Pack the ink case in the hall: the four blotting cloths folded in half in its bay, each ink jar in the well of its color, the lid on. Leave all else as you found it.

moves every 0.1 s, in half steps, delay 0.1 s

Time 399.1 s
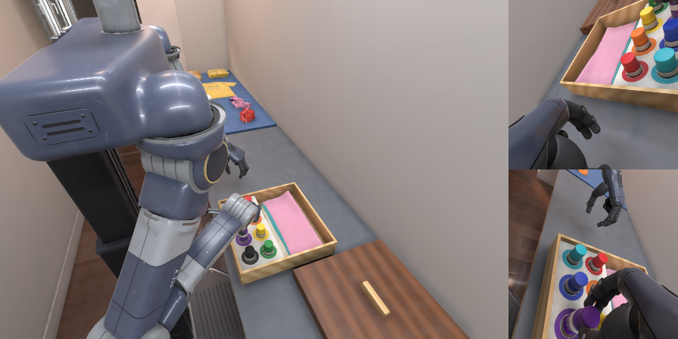C538 R487659367500600500511500599022t515528624i524566625m506564625r490543556l478542551e450608273 L475665443500600500406500535041t515482624i523425625m506425625r490460566l479461559e380588460

R502506498
R500506498
R500508498
R500508500
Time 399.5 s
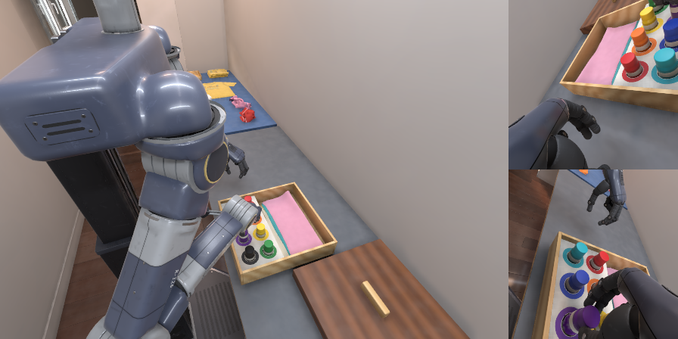C538 R487661366500600500511500599022t515528624i524566625m506564625r490543556l478542551e450608273 L476665443500600500406500535041t515482624i523425625m506425625r490460566l479461559e380588460

R500510500
R498512498
R498514498
R500514498
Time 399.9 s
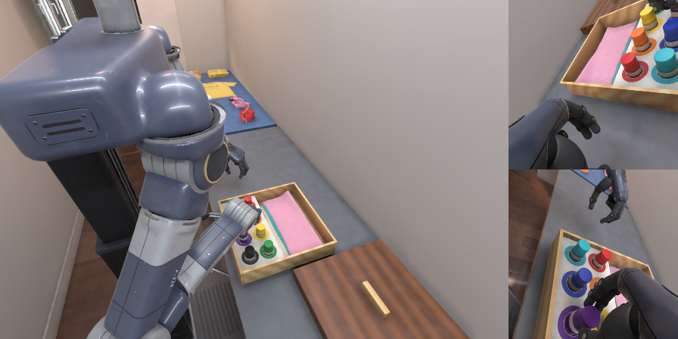C538 R487663366500600500511500599022t515528624i524566625m506564625r490543556l478542551e450608273 L476665443500600500406500535041t515482624i523425625m506425625r490460566l479461559e380588460

R500512500
R500510500
R500508500
R500506498
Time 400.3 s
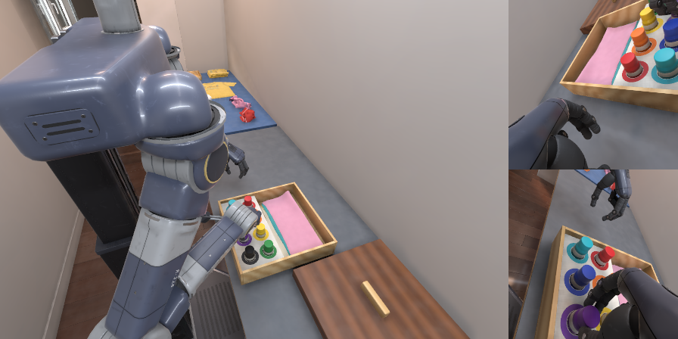C538 R487666367500600500511500599022t515528624i524566625m506564625r490543556l478542551e450609273 L476665443500600500406500535041t515482624i523425625m506425625r490460566l479461559e380588460

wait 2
Rt500506499i499496499m500497499
Rt500499500i500499500m500499500
Rt500498500i500502500m500502500
Rt500498500i500503500m500503500
Rt500497500i500504500m500504500
